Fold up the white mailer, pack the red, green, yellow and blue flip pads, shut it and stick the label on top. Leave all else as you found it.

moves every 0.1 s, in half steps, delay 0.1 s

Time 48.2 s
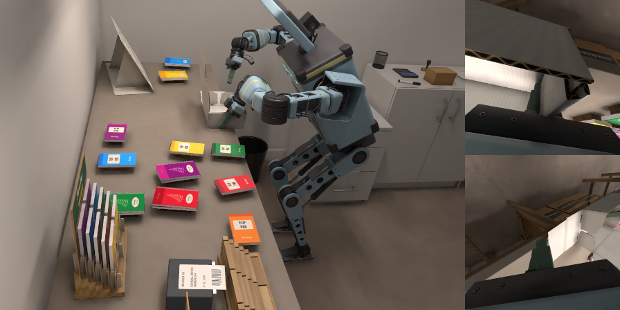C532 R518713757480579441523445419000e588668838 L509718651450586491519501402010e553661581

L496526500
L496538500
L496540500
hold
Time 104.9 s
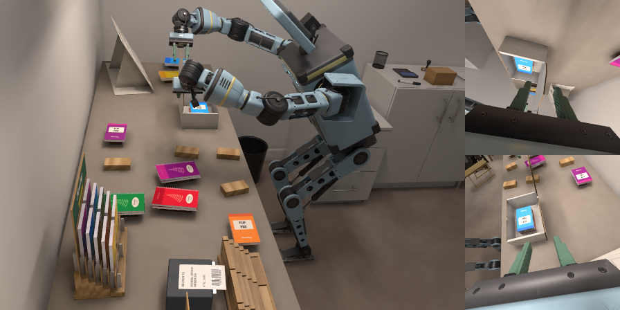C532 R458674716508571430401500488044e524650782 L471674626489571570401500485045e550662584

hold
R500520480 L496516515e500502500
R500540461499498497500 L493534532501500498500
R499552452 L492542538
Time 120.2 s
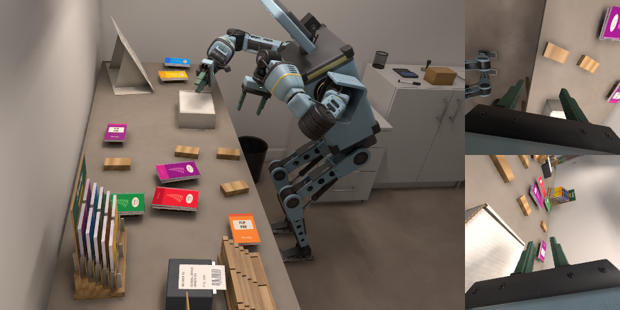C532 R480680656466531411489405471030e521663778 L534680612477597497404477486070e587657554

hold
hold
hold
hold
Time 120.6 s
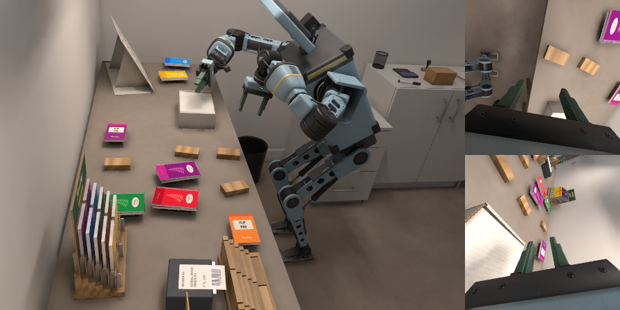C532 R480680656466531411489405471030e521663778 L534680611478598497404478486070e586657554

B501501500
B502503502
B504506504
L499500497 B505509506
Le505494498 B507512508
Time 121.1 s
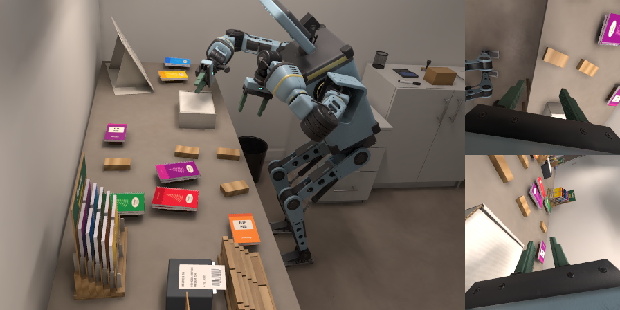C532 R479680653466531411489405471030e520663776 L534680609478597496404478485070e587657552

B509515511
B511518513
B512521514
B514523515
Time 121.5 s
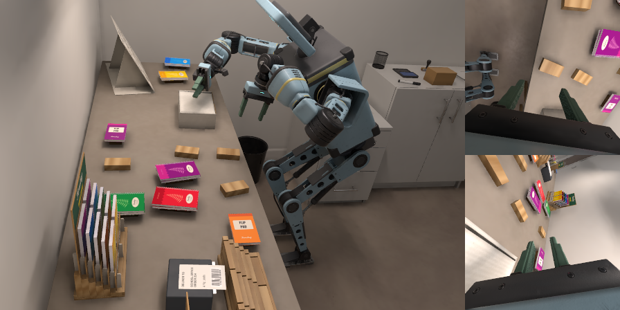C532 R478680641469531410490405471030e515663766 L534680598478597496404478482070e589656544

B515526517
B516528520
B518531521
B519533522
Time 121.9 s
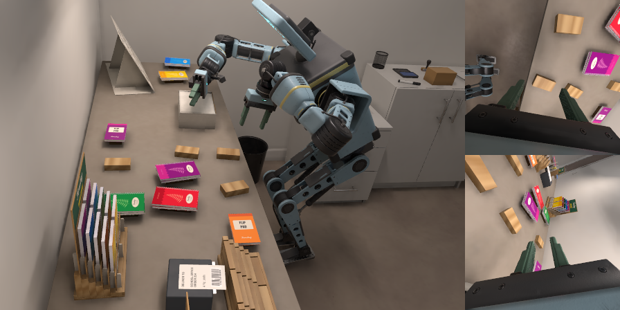C532 R476680620474531408492405470030e507663748 L535680581478597494405478477070e592656530

B520534523
B521535525
B521537525
B522539526
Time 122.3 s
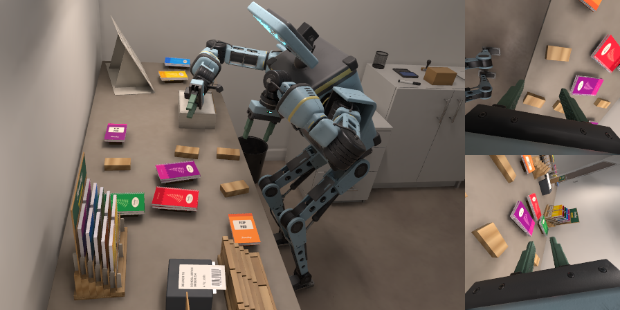C532 R476680593481531407494405470030e497663724 L537680558479597493407478470070e598656512

B523540527
B523540527
B523540527
B523540527
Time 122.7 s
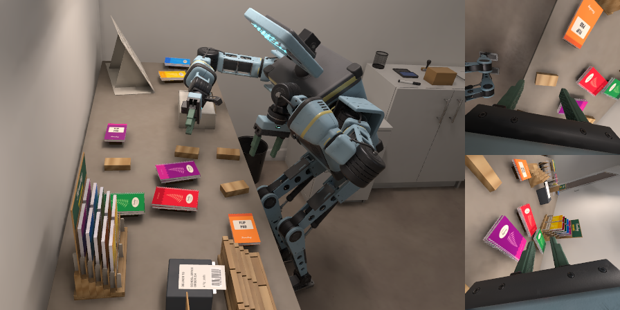C532 R478680562488531406496405469030e489663694 L542680532480597491410478463070e606656492

B523540527
B523540527
B523540527
B522539527
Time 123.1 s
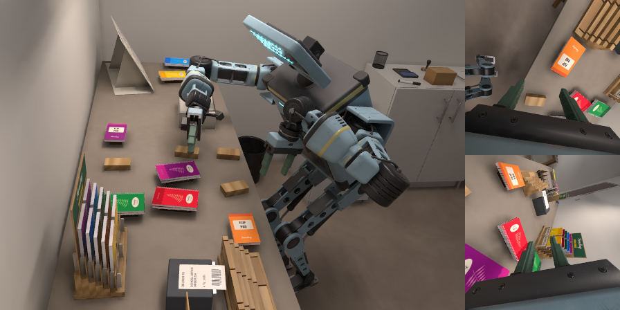C532 R483680528497531405499405469030e481663656 L549680503480597489414478454070e618656467

B521537526
B521536524
B520534523
B519533522
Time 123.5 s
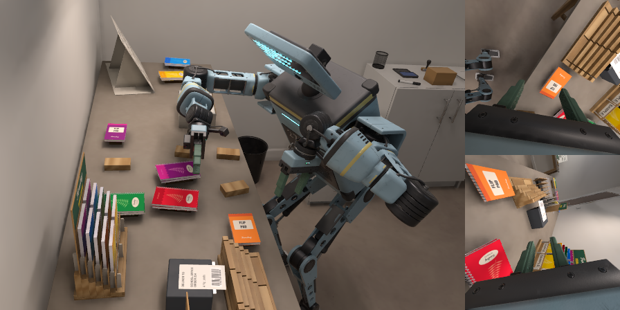C532 R489680503503531405501405469030e479663635 L557680484481597488417478449070e627656453

B518531521
B517529520
B515526518
B514524516
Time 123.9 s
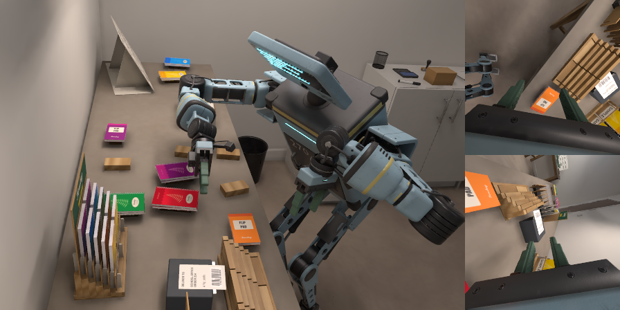C532 R497680478510531405503405469030e477663606 L566680463482598487421478443070e639656436

B512521514
B511518513
B509516511
B508513509
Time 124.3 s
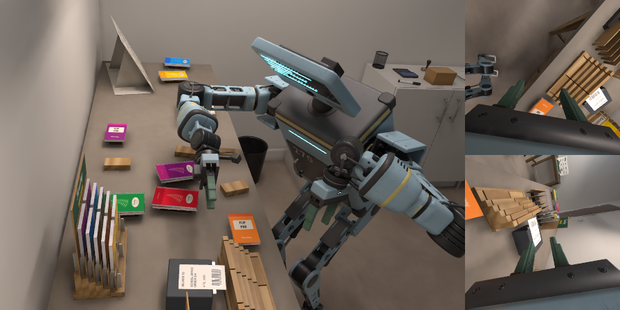C532 R501680466513531406505405470030e477663594 L571680453482597486423478440070e644656429

B506510507
B504506505
B502503502
hold
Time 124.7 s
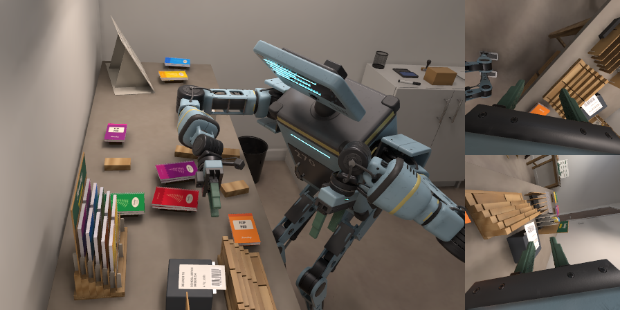C532 R504680459515531406505405470030e478663585 L574680448483597486424478439070e648656425

hold
hold
hold
R503508493498494499494
R503514484496488498500
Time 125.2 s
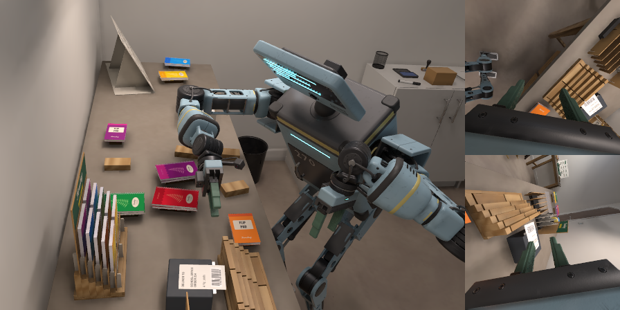C532 R504680459516531406505405470030e478662585 L574680448483597486424478439070e648656425

R502516479496488498500e507480479
R501516478496490500500e506502476
R501520478494490499500e503532482
R502518479494488498500e504566480
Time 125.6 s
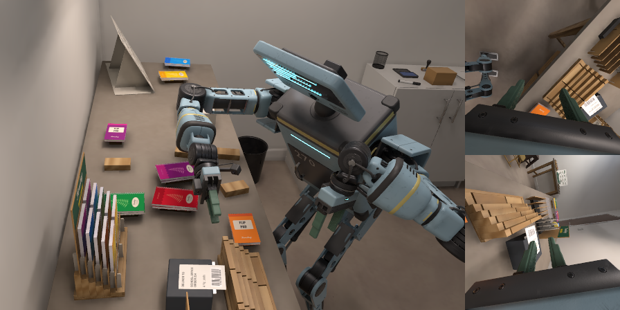C532 R505683455523528407507404473024e479660582 L574680448483598486424478439070e648656425

R505528474496488498500
R508552462496490498500
R508560456496494500500
R508556460
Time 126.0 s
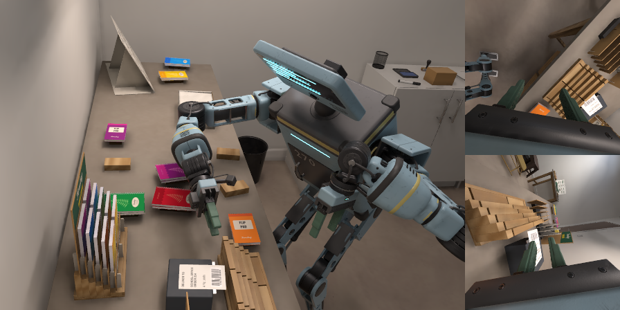C532 R505690449531525408507403476024e481677576 L573680448483597486424478439070e648656425

R508542471
R506528481
R505514489
R502506494
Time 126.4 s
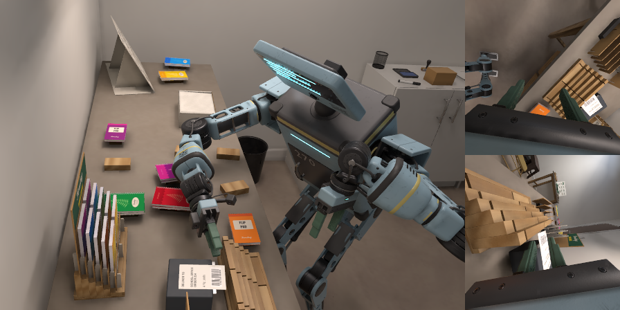C532 R507700442532524408508403478024e486687569 L574680448483597486424478439070e648656425

hold
hold
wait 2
R501502494
R504504485
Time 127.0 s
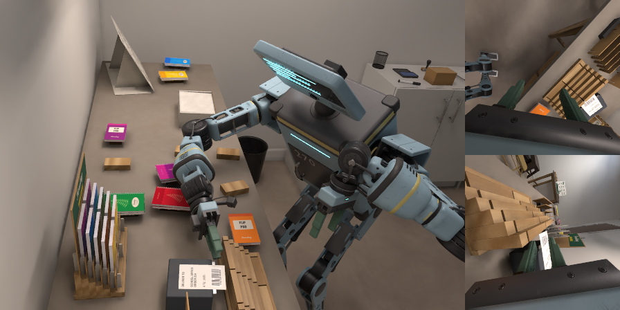C532 R507701442532524408508403478024e486687568 L574680448483597486424478439070e648656425

R509508473
R511508465
R511510464
R514516458
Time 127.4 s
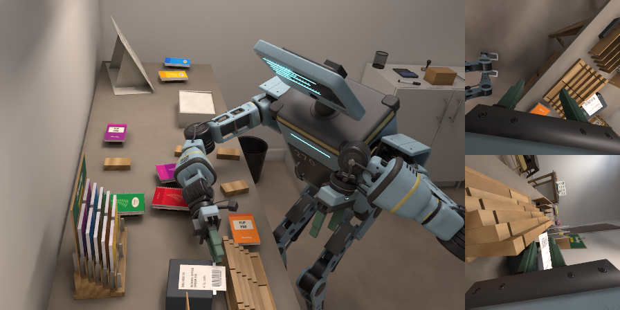C532 R508701438532524408508403478024e489689564 L573680448483597486424478439070e648656425

R510516461
R510516467500500500477
R503508482
R500500496500500500500
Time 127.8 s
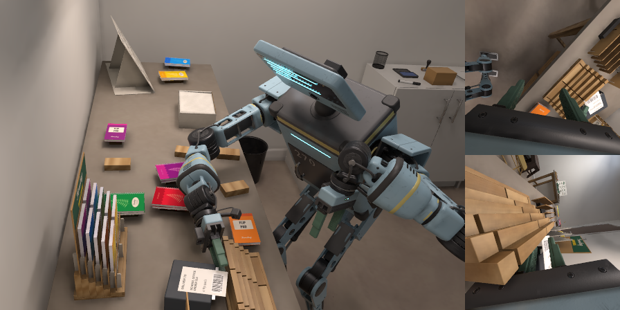C532 R511703431532524408508403477016e493690558 L574680448483598486424478439070e648656425

R496492498
hold
R496492498
hold
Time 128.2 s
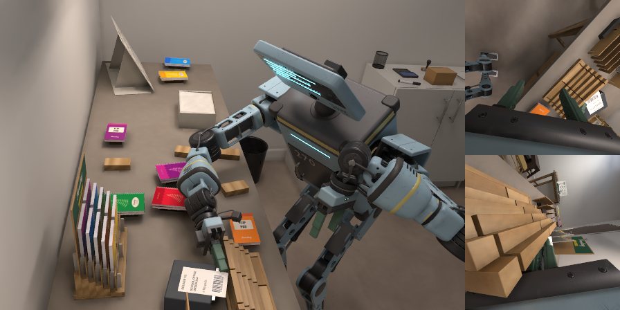C532 R511705431532524409508403477007e494691558 L574680448483597486424478439070e648656425

hold
hold
hold
hold
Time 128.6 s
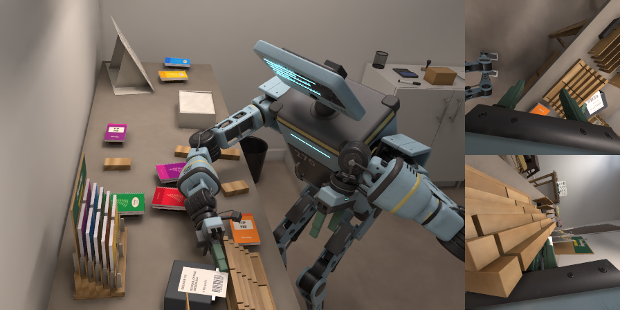C532 R511705431532524409508403477007e494691558 L574680448483597486424478439070e648656425

hold
hold
hold
hold
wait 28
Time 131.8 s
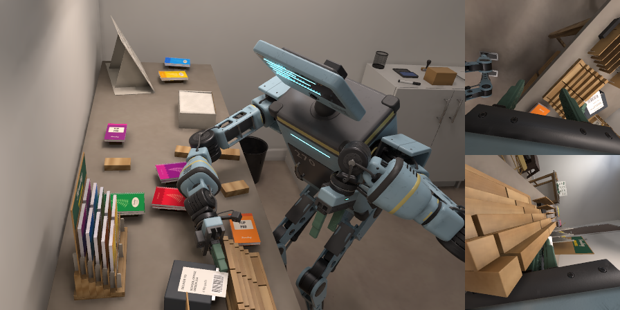C532 R511705431533524409508403477006e494691558 L573680448483597486424478439070e648656425

hold
hold
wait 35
R494482499500502500500
R492474499501502498500
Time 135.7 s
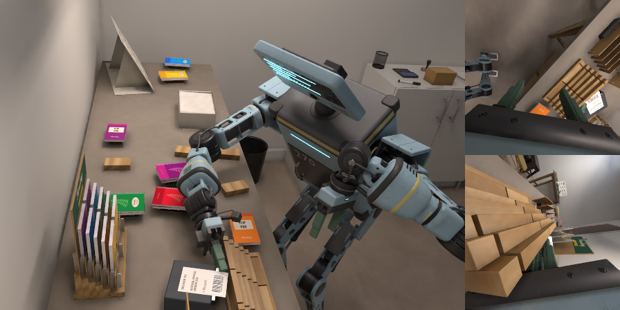C532 R511705431533524409508403477006e494692558 L573680448483597486424478439070e648656425

R487464499500502496500
R487458501498500495500
R487450501496500489500
R488442502496500485500
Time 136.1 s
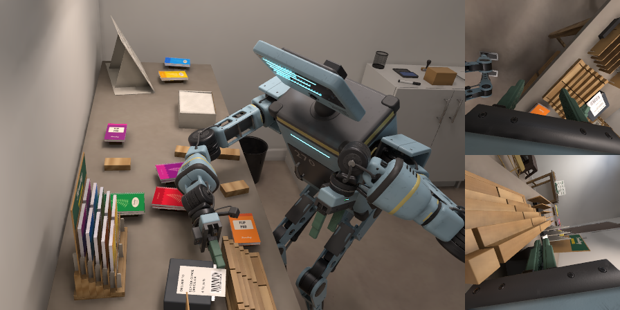C532 R509700430533523408504403477004e494689557 L573680448483598486424478439070e648656425

R495430502496500483500
R503420503498500484500
R509420504501500483500
R509440504503500484500e489460500
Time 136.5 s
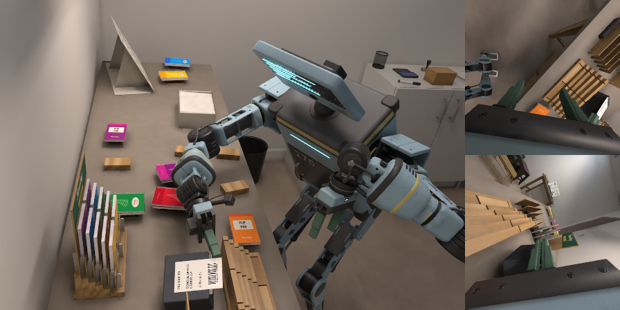C532 R507684430535517408491403479000e492683557 L573680448483597486424478439070e648656425

R506472501503500488500
hold
hold
hold
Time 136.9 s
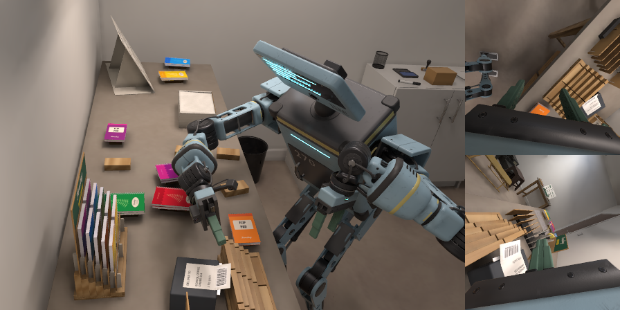C532 R508679431536516408484404477000e491680557 L574680448483598486424478439070e648656425

hold
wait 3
R495510507510504507538
R487520514520510513500
R479528524528518521500
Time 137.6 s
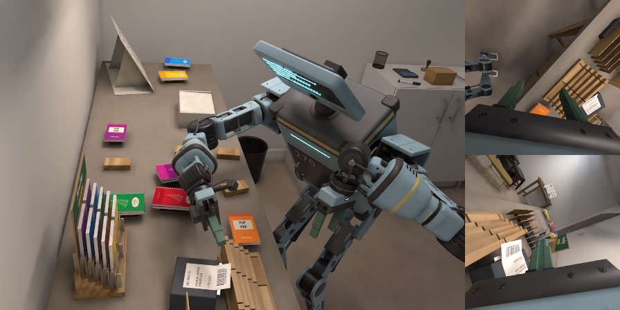C532 R508680431535519408485404474000e491678558 L573680448483598486424478439070e648656425

R471536531535522526500
R465542535541526526500
R463552536547530527500
R465562531551530522500
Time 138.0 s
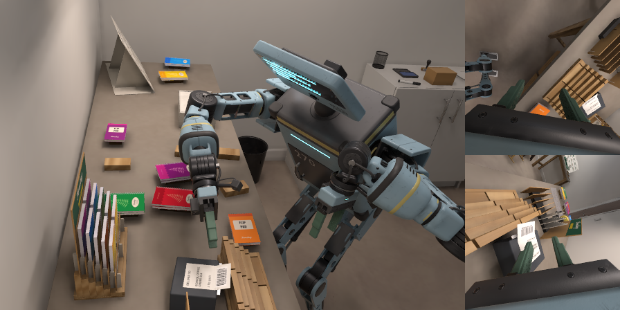C532 R502687437515546412495412453038e489653561 L573680448483597486424478439070e648656425

R472572520549530512500
R483570508540526504500
R493558501525518502500
R498542499513508499500
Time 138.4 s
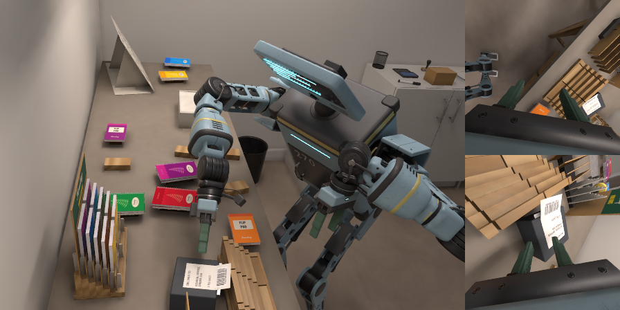C532 R496701441493573432491431428038e498642553 L574680448483598486424478439070e648656425

R500526500
R500514500
R502512501
hold
